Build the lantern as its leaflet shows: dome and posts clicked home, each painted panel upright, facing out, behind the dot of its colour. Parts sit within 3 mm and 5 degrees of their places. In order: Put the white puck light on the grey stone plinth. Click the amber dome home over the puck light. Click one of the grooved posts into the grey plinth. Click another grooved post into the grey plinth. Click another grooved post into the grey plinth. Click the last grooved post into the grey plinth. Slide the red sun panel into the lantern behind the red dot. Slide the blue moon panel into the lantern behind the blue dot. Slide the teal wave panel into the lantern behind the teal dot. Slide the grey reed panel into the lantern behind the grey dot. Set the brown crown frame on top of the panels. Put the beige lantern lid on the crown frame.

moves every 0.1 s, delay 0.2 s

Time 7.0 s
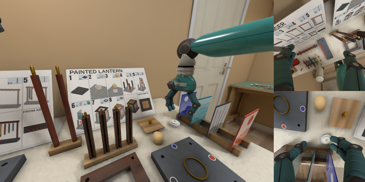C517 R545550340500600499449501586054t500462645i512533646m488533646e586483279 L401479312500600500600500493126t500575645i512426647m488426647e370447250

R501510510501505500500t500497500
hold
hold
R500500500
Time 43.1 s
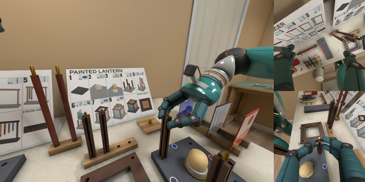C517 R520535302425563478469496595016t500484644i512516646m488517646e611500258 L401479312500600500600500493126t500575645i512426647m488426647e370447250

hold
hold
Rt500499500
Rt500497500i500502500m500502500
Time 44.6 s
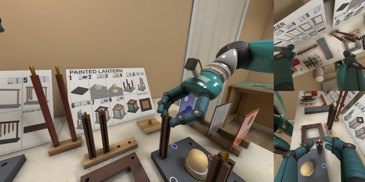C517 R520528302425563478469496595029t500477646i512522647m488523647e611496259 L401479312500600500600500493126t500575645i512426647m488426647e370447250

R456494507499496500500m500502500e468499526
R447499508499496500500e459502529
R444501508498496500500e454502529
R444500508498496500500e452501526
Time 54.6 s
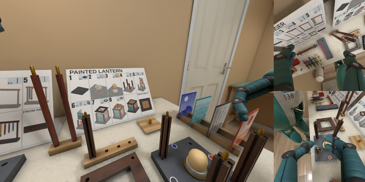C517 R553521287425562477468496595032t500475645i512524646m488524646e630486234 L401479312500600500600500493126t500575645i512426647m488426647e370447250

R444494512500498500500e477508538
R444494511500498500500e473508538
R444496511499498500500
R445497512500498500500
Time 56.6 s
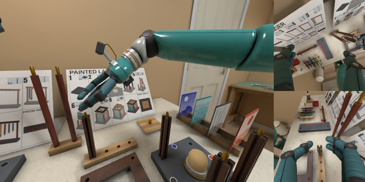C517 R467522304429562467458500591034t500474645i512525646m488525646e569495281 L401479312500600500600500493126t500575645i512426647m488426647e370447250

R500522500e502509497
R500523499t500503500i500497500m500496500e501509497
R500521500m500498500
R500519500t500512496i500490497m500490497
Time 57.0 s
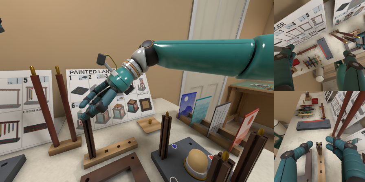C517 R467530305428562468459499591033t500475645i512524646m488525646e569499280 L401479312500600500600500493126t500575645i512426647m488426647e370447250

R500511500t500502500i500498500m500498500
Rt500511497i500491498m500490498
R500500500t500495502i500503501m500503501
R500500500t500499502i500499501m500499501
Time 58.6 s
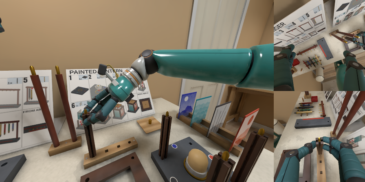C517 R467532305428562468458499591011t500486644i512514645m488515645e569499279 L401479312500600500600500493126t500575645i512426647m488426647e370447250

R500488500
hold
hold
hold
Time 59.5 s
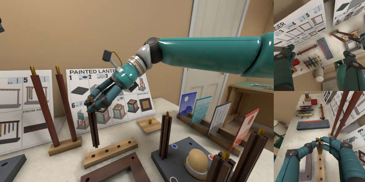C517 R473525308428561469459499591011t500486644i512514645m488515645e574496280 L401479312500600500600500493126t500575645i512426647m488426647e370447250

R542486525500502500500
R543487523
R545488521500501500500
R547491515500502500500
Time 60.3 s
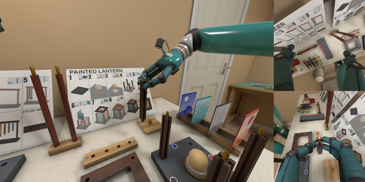C517 R514515323426561473464498593011t500486644i512514645m488515645e593489275 L401479312500600500600500493126t500575645i512426647m488426647e370447250

R549510487
R548510486500501500500
R545510486500501500500
R537513489
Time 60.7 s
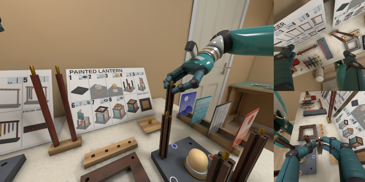C517 R535519318425561475466497594011t500486644i512514645m488515645e608491264 L401479312500600500600500493126t500575645i512426647m488426647e370447250

R526516493
R513519496e506503493
R505518498e502503496
R502512500
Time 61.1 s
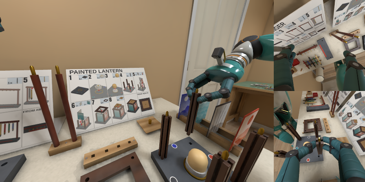C517 R547526314425561475467497594011t500486644i512514645m488515645e614493258 L401479312500600500600500493126t500575645i512426647m488426647e370447250

R500504500500501499500
hold
hold
R501501500
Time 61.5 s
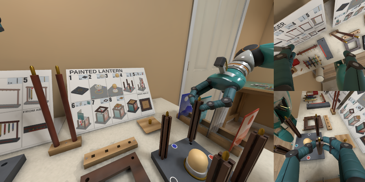C517 R547529314425562476467498594011t500486644i512514645m488515645e614494257 L401479312500600500600500493126t500575645i512426647m488426647e370447250

R502502500
R501503500
R500505500
R500507500
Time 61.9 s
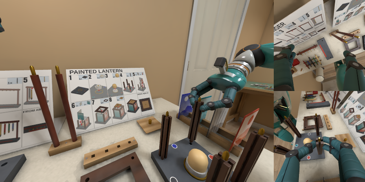C517 R548530314425562476467498595011t500486644i512514645m488515645e614494257 L401479312500600500600500493126t500575645i512426647m488426647e370447250

R500507500
R500505500
hold
hold
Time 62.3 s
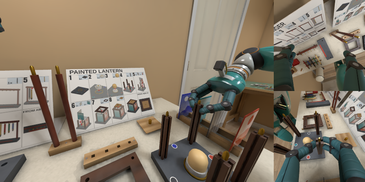C517 R548532314425562476467498595011t500486644i512514645m488515645e613495257 L401479312500600500600500493126t500575645i512426647m488426647e370447250

hold
R500502499
R500504499
R500505500
R500505500
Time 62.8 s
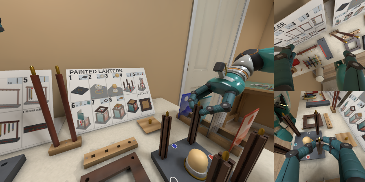C517 R548533314425562476467498595011t500486644i512514645m488515645e613496257 L401479312500600500600500493126t500575645i512426647m488426647e370447250

R500505500
R501507500
R501509500
R500510499
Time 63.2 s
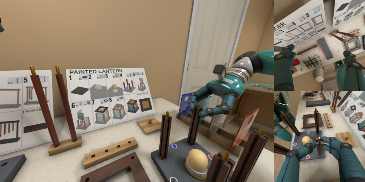C517 R547534314425562476467497595011t500486644i512514645m488515645e613496257 L401479312500600500600500493126t500575645i512426647m488426647e370447250

R500510499
hold
hold
R501504500
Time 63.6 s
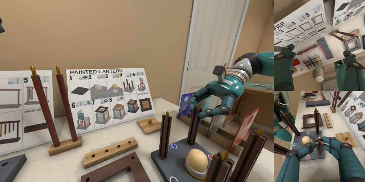C517 R547535314425561476467497594011t500486644i512514645m488515645e613497257 L401479312500600500600500493126t500575645i512426647m488426647e370447250

R501500500t500520490i500483493m500483493
R501500500t500507497i500494498m500494498
Rt500499500i500501500m500501500
R501500500500500500500t500498500i500502500m500502500
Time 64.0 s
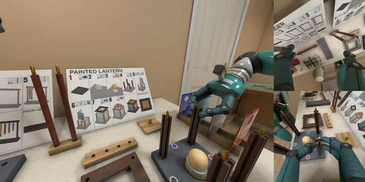C517 R548534314425562476467497594012t500486644i512515646m488515646e613496257 L401479312500600500600500493126t500575645i512426647m488426647e370447250

Rt500497500i500503500m500503500
R500501500t500497500i500503500m500503500
Ri500503500
Rt500497500i500503500m500503500
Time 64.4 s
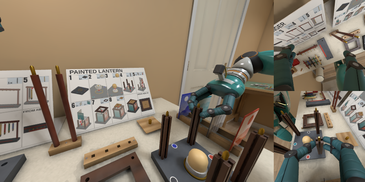C517 R548534314425562476467497595019t500482644i512518646m488518646e613496257 L401479312500600500600500493126t500575645i512426647m488426647e370447250

Rt500497501i500503501
Rt500497501m500502501
R500500500t500497501i500502501m500502501
hold
Ri500501500
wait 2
R500487500
R501474500
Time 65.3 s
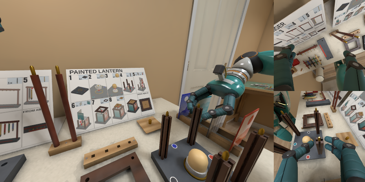C517 R548534314425562476467497594028t500477645i512522647m488522647e613496257 L401479312500600500600500493126t500575645i512426647m488426647e370447250

R503469501501500498500
R508473500502500496500t500503500i500497500m500497500
R516482500505499491500t500505499i500495499m500495499
R525493499507499486500t500502500i500497500m500497500
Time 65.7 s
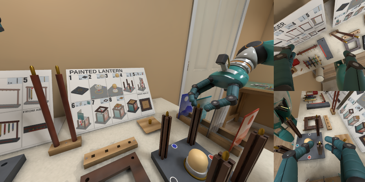C517 R549524314426563477467497594028t500477645i512522647m488522647e615491257 L401479312500600500600500493126t500575645i512426647m488426647e370447250

R530499499509499483500t500507498i500494498m500494498e512477491
R533501499509499481500t500499501i500500501m500501500
R533501499510499480500t500499501i500501500m500501500
R533503498509499480500
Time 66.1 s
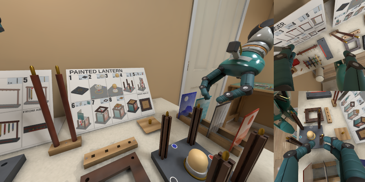C517 R562522314445582485465493593017t500483644i512517646m488517646e620482253 L401479312500600500600500493126t500575645i512426647m488426647e370447250

R533501499509499480500
R533501499509498480500
R532502499509498481500
R531502498509498481500
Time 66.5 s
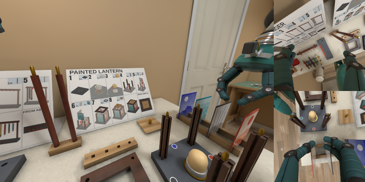C517 R575523313468595495462492592022t500480646i512519646m488519646e624475248 L401479312500600500600500493126t500575645i512426647m488426647e370447250

R526501499507499484500
R519501499505499488500
R511501500503500493500
R503501500501500498500
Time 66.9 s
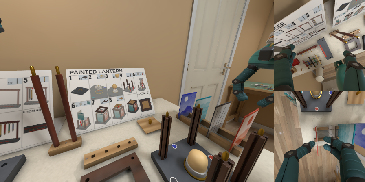C517 R588524313494600507458491590022t500480646i512519646m488519646e627471244 L401479312500600500600500493126t500575645i512426647m488426647e370447250

hold
hold
R498507500502500501500
R496514499504500502500
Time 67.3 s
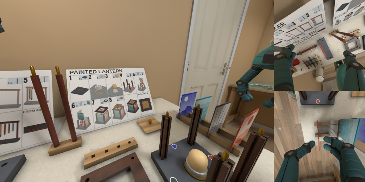C517 R589524313496600508457491590022t500480646i512519646m488519646e627471243 L401479312500600500600500493126t500575645i512426647m488426647e370447250

R497518498504500502500
R499518499t500504500i500496500m500497500
R500518500m500496500
R500516500t500504500i500496500
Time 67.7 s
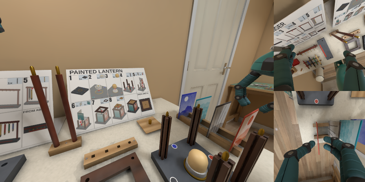C517 R588531313494599513458486590021t500481646i512519646m488518646e628474241 L401479312500600500600500493126t500575645i512426647m488426647e370447250

R500510500t500504499
Rt500510496i500493498m500494498
Rt500503499i500499500m500499500
Rt500502501i500497501m500498501
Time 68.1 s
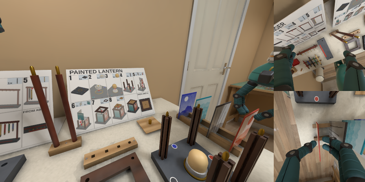C517 R588535313494599512458486590013t500485645i512515646m488515646e628476241 L401479312500600500600500493126t500575645i512426647m488426647e370447250

Rt500500502i500498501m500498501
Rt500502502i500496501m500497501
Rt500504500i500495500m500495500
Rt500505500i500495500m500495500
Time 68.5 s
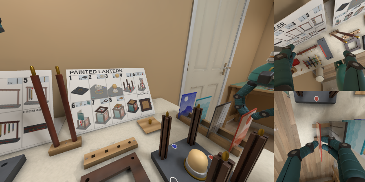C517 R588535313494599512458486590005t500489645i512511647m488512646e628476241 L401479312500600500600500493126t500575645i512426647m488426647e370447250

Ri500494500m500495500
Rt500501499i500498499m500499499
Rt500512494i500490495m500491496
Rt500523486i500482490m500483491
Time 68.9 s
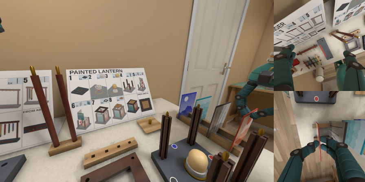C517 R588535313494599512458486590000t500491646i512508648m488509647e628476241 L401479312500600500600500493126t500575645i512426647m488426647e370447250

Rt500530480i500476486m500477487
Ri500477487m500478488
Rt500528482m500478488
Ri500477487
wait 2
R500487500e500491500
R500475500500499500500
R497467499500496499500
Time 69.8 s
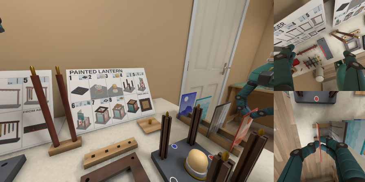C517 R588535313494599512458486590000t500494644i512507646m488507646e628475241 L401479312500600500600500493126t500575645i512426647m488426647e370447250

R494467497499492499500
R488467496499484499500
R483471494499477498500
R479473493499472498500
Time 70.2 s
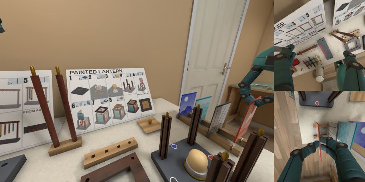C517 R585519312494599511446487583000t500494644i512507646m488507646e628469242 L401479312500600500600500493126t500575645i512426647m488426647e370447250

R477472493498471499500
R477472492498470499500
R477473492499470499500
R477473492499470500500
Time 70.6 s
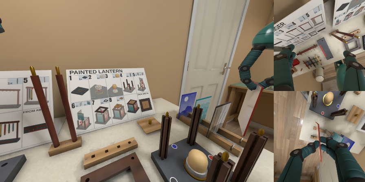C517 R576508308493600506416490554000t500494644i512507646m488507646e625466247 L401479312500600500600500493126t500575645i512426647m488426647e370447250

R476474491499471500500
R475475491499471500500e489489514
R474476491499470500500e488482513
R474477491499470501500e487482512
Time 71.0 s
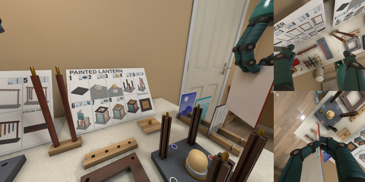C517 R567498305491600503402491518000t500494644i512507646m488507646e620463253 L401479312500600500600500493126t500575645i512426647m488426647e370447250

R474478491500471502500e487481510
R479487492500477502500e490487508
R484497494499483501500e493496507
R491507497499490501500
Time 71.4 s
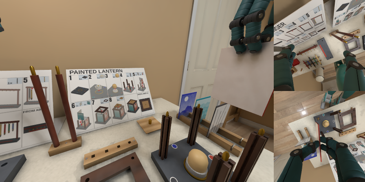C517 R555488301490599498404490472000t500494644i512507646m488507646e615455258 L401479312500600500600500493126t500575645i512426647m488426647e370447250

R496514499500495500500
R499513499
hold
hold
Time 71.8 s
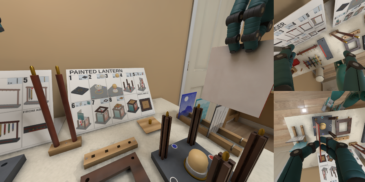C517 R553492300490599496408490463000t500494644i512507646m488507646e614457259 L401479312500600500600500493126t500575645i512426647m488426647e370447250

hold
R500503498
R499507496
R499511496
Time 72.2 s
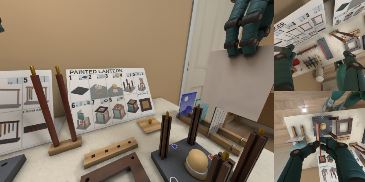C517 R552493299490599496408490463000t500494644i512507646m488507646e615457259 L401479312500600500600500493126t500575645i512426647m488426647e370447250

R500513498
R500511500
R500508501
R500504500
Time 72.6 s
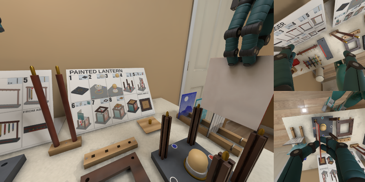C517 R552497298490599496408490463000t500494644i512507646m488507646e616459258 L401479312500600500600500493126t500575645i512426647m488426647e370447250

hold
hold
R500500500
R500503500
R500514500500500501500
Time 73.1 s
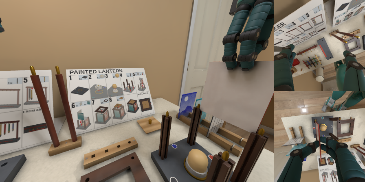C517 R552498298490599496408490463000t500494644i512507646m488507646e616460258 L401479312500600500600500493126t500575645i512426647m488426647e370447250

R501527500
R502537501
R501543501500500501500
R500547500
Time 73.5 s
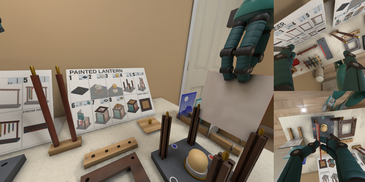C517 R553509299490599496408489463000t500494644i512507646m488507646e617465257 L401479312500600500600500493126t500575645i512426647m488426647e370447250

R500548499e503519498
R500542499e501516499
R500531500
R500516500
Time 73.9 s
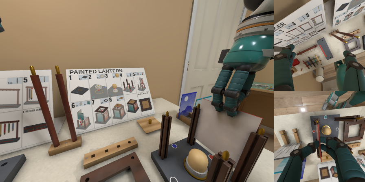C517 R553528298489599496408488463000t500494644i512507646m488507646e618473256 L401479312500600500600500493126t500575645i512426647m488426647e370447250

R500506500
hold
hold
Rt500514493i500487495m500488495
Rt500499500i500499500m500499500
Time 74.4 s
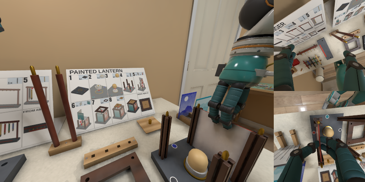C517 R553532299489599496408488463000t500493645i512507647m488508646e619475256 L401479312500600500600500493126t500575645i512426647m488426647e370447250

Rt500499500i500501500m500501500
Rt500498500i500503500m500503500
Rt500497500i500504500m500504500
Rt500493500i500507500m500507500
Rt500493500
Rm500504500
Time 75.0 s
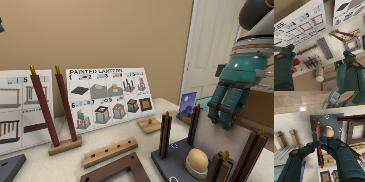C517 R553532299489599496408488463006t500489645i512511647m488512646e619475256 L401479312500600500600500493126t500575645i512426647m488426647e370447250

hold
hold
hold
hold
R500490500
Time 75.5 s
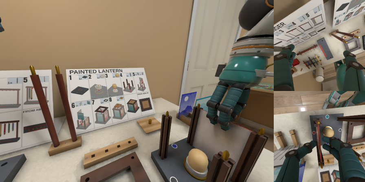C517 R553532299489599496408488463015t500483645i512516647m488516646e619475256 L401479312500600500600500493126t500575645i512426647m488426647e370447250

R500479500
R500471500
R500469500t500496500i500503499m500503500
R500472501
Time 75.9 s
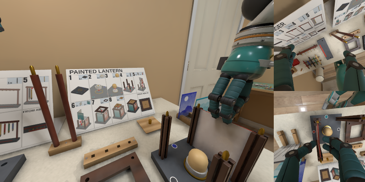C517 R553525298489599496408488463015t500483645i512516647m488516646e619472256 L401479312500600500600500493126t500575645i512426647m488426647e370447250

R500478501i500503500
R500488500
hold
hold
